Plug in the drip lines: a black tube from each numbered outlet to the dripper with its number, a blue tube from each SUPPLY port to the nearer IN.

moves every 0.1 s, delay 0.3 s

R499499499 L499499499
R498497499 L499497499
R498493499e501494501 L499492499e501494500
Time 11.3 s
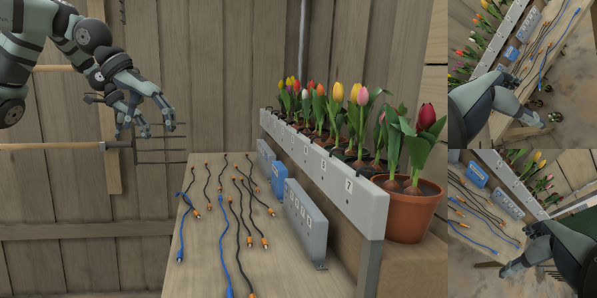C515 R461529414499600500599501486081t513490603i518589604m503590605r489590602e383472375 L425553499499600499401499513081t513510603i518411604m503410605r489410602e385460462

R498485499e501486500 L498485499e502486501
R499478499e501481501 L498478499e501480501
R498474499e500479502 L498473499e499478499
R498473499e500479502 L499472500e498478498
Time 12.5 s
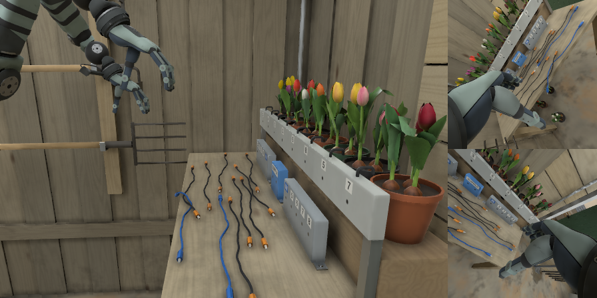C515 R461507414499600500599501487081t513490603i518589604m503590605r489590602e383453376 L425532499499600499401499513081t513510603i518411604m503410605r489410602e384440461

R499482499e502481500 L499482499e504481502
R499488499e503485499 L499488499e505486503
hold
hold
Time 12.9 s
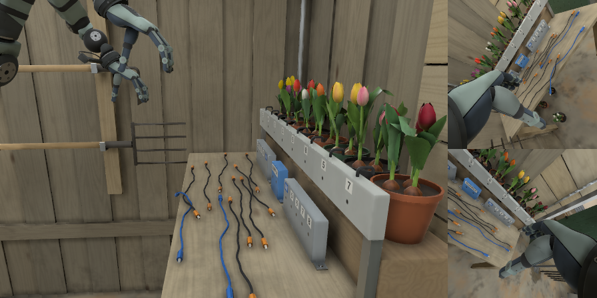C515 R461498414499600500599501487081t513490603i518589604m503590605r489590602e383444376 L425523499499600499401499513081t513510603i518411604m503410605r489410602e384431461

hold
hold
L498498499
hold
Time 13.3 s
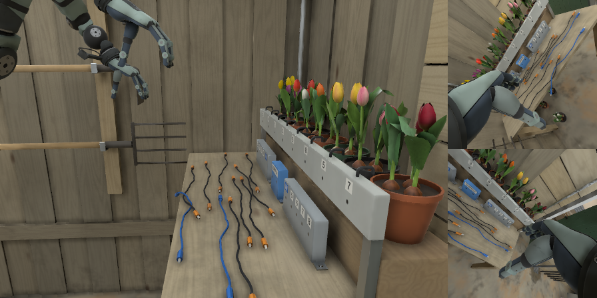C515 R461497414499600500599501487081t513490603i518589604m503590605r489590602e383440375 L425521499499600499401499513081t513510603i518411604m503410605r489410602e385427462

R498499499e507506498
Re512511495
Re513513495
Re512513496
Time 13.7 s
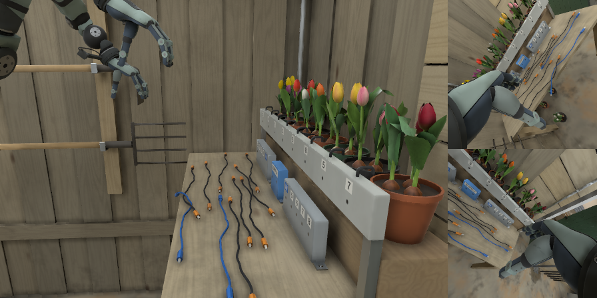C515 R461497414499600500599501486081t513490603i518589604m503590605r489590602e383440375 L425521499499600499401499513081t513510603i518411604m503410605r489410602e385427462

Re511513497
hold
hold
R498498499
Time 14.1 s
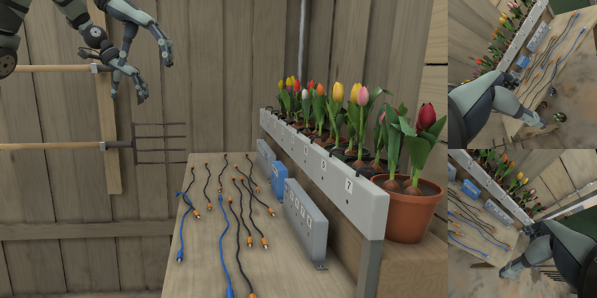C515 R461497414499600500599501486081t513490603i518589604m503590605r489590602e388444373 L425521499499600499401499513081t513510603i518411604m503410605r489410602e385427462

hold
hold
B501501500
B505505502
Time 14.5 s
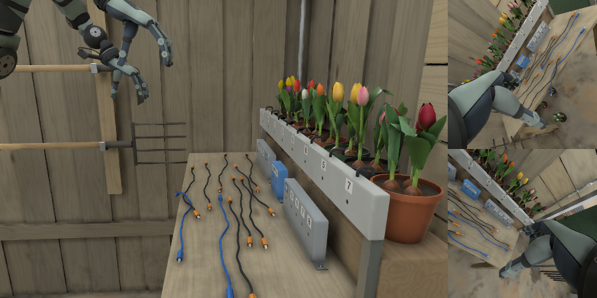C515 R461497414499600500599501486081t513490603i518589604m503590605r489590602e389446372 L425521499499600499401499513081t513510603i518411604m503410605r489410602e385427462

B512512506
B520520509
B528528512
B534534515
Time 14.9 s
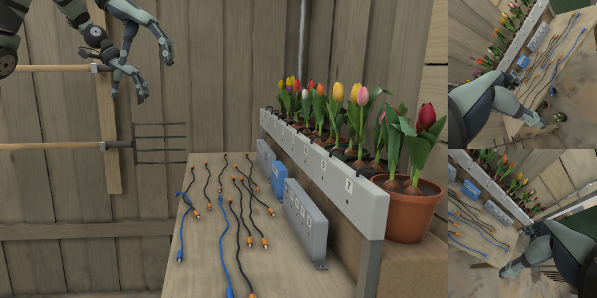C515 R462496415499600500599501487081t513490603i518589604m503590605r489590602e390446373 L425520500499600500401499512081t513510603i518411604m503410605r489410602e386427463

B539540517
B543544519
B545547520
B547548521
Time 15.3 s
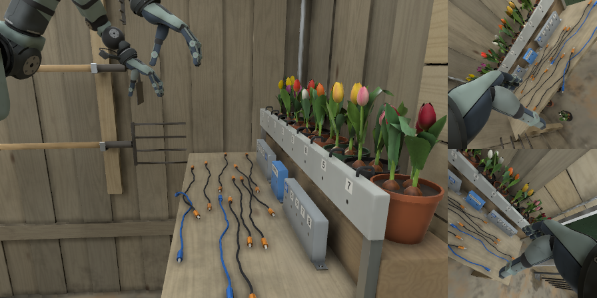C515 R477497432499600500600501491081t513490603i518589604m503590605r489590602e404446386 L437521515499600499400499509081t513510603i518411604m503410605r489410602e397428475

B547548521
B546547521
B544545520
B540541518
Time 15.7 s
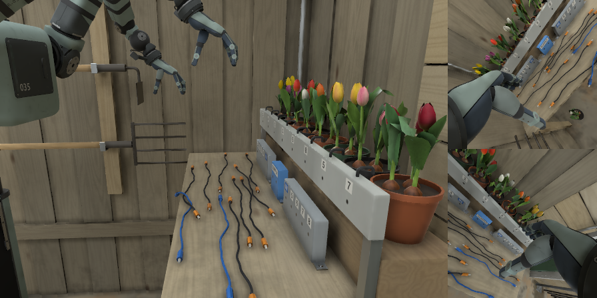C515 R497497459499600500600501497081t513490603i518589604m503590605r489590602e427446408 L452521540499600499400499503081t513510603i518411604m503410605r489410602e414427496

B535536516
B530530513
B524523510
B516516507
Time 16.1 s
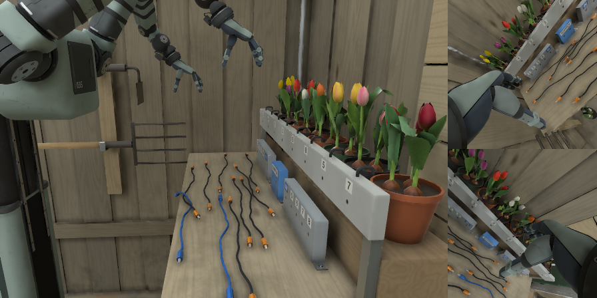C515 R515497486498600499600502503081t513490603i518589604m503590605r489590602e448445430 L465521564499600499400499497081t513510603i518411604m503410605r489410602e430427518

B508508504
hold
hold
hold
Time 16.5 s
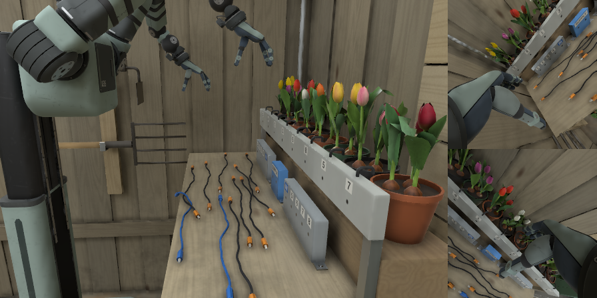C515 R523497499499600500600501505081t513490603i518589604m503590605r489590602e460445443 L471521576499600499400499494081t513510603i518411604m503410605r489410602e438427531

hold
hold
hold
hold
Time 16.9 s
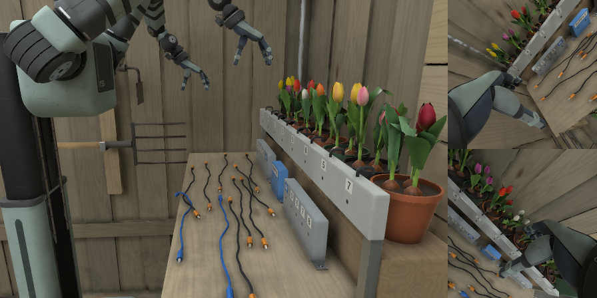C515 R522496498499600500600501505081t513490603i518589604m503590605r489590602e460445444 L470520574499600499400499494081t513510603i518411604m503410605r489410602e439427531

hold
hold
Lm500501500
R499500499 Li498500500m500516499r500509501
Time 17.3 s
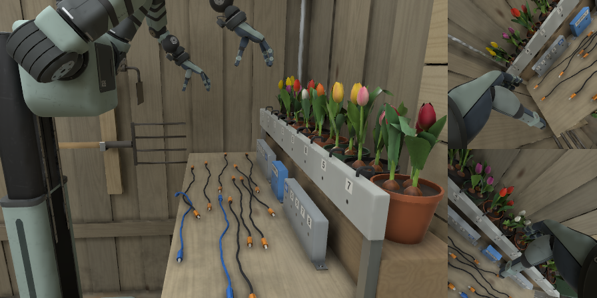C515 R523497499499600500600501505081t513490603i518589604m503590605r489590602e460446445 L471521576499600499400499494081t513510603i518411604m503410605r489410602e439427532

Li497500500m500537488r500536496
Li496500500m501546468r502553473
Li497500500m502534464r502543457
Lm501515474r502519463
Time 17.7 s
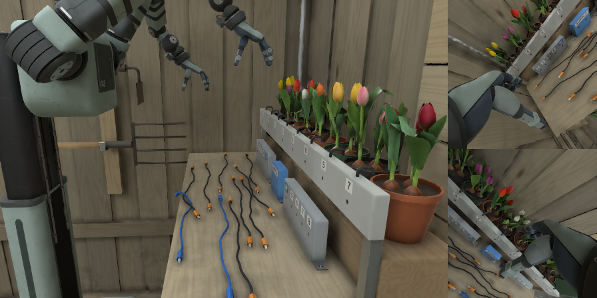C515 R523497499499600500600501505081t513490603i518589604m503590605r489590602e460446445 L471521575499600499400499494081t513510603i517411604m503421605r489417603e439427532

hold
Lm500501494r500501494
Lr500499496
L502505498501500500500t500497501i500503501
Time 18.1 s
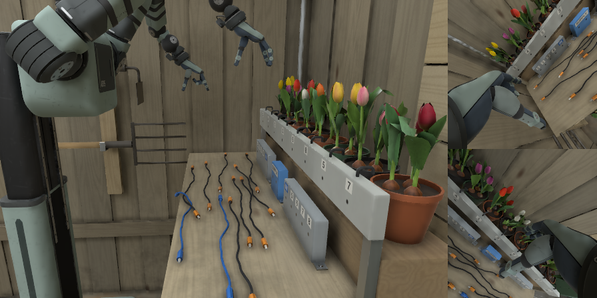C515 R523497499499600500600501505081t513490603i518589604m503590605r489590602e460446445 L471521575499600499400499494061t513511603i513411604m505463567r491467561e439427532

L506513495503499500500t500493501i500507501m500500499
L512523491506499500500t500491499i500510498
L518532487509498500500t500490494i500510493
L522538486510498501500t500489489i500509489
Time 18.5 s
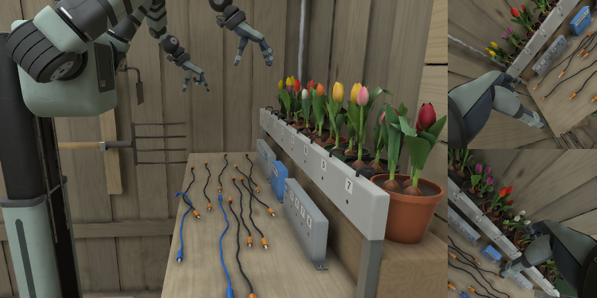C515 R522497499499600500600501505081t513490603i518589604m503590605r489590602e460446445 L472523575499600500400499494058t513509604i513413605m505464563r491466556e440428532

L523541485511498501500t500490488i500509489
L523543485511497501500t500490491i500509493e533539466
L522543485511497501500t501490496i501509497e524535467
L522542485511498500500t501490499i501510500e518532471
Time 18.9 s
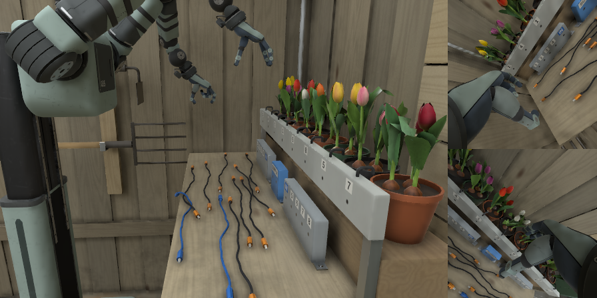C515 R523497499499600500600501505081t513490603i518589604m503590605r489590602e460446445 L480537571498599513400499491036t513494597i513428596m505464563r491466556e451436525

L522542485512498500500t501491500i500505500e515532474
L523542485512497501500t500499500i500505500e513533479
R499500499 L524542485511497501500e513534487
L524542485511497501500t500501500e514535497
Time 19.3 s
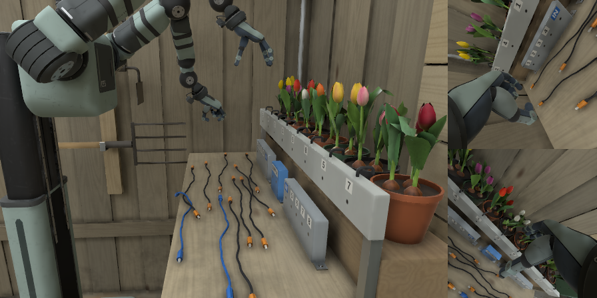C515 R523497499499600500600501505081t513490603i518589604m503590605r489590602e460446445 L489556565495596529401499487018t514482591i514440592m505464563r491466556e462451512

L524541486510498501500t500497500i500501500e515536506
L525539486511498501500t500498500e514537509
L526535485512497501500t500495498i501506498m500500499r500500499e512540510
L522527486510497501500t500499500i500501500m501500500e509537510
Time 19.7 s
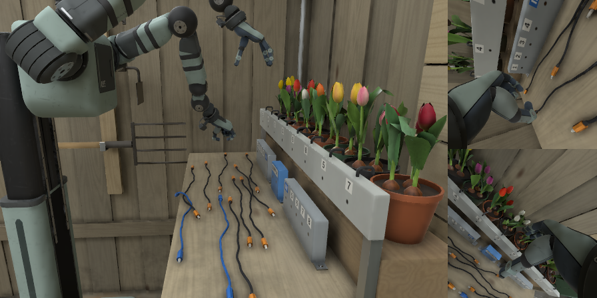C515 R523497499499600500600501505081t513490603i518589604m503590605r489590602e460446445 L500575559492590543401499484016t514481591i514443592m505464563r491466556e468465507

L516518490508498500500t500497499i500503499e506529509
L510509494505499500500t500500501i499497501e503517507
L504503497e502509507
Lt500501500m499500500
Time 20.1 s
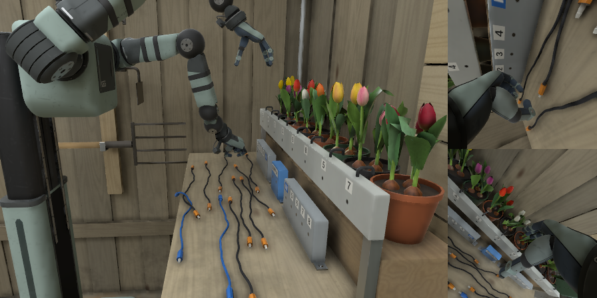C515 R523497499499600500600501505081t513490603i518589604m503590605r489590602e460446445 L510589554488583555402499480011t514478590i515445591m505464562r491466555e473481511

hold
L500499500
hold
hold
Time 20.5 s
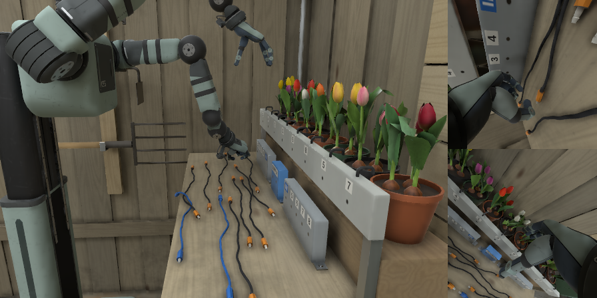C515 R523497499499600500600501505081t513490603i518589604m503590605r489590602e460446445 L512590553488581557402500480012t514478591i514443592m505464562r491466555e474485514

hold
L498499499
L498498499
hold
L499498499
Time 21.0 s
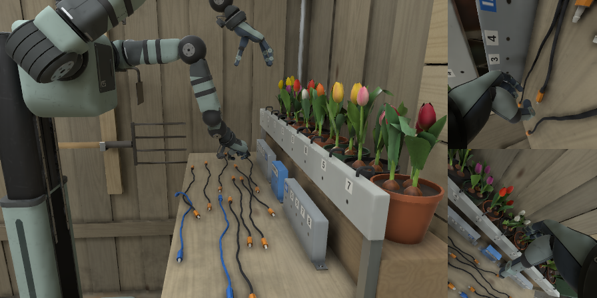C515 R523497499499600500600501505081t513490603i518589604m503590605r489590602e460446445 L512590553488581557402500480012t514478590i514443592m505464562r491466555e474485514

hold
hold
L497509498500499500500e501510504
L496518497500497500500e503521510
L497519498
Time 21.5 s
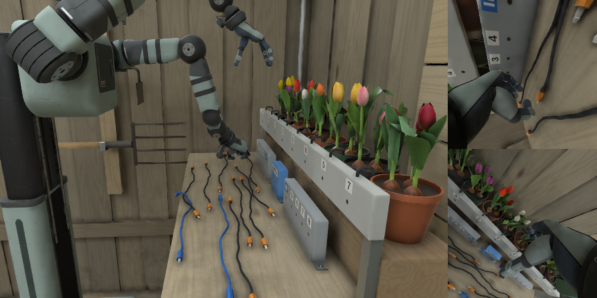C515 R523497499499600500600501505081t513490603i518589604m503590605r489590602e460446445 L512590553488581557402500480012t514478590i514443592m505464562r491466555e474485514

L499515500t500499501i500502500
L499511499t501495500i501505500
L499504499i501505500
Li501505500
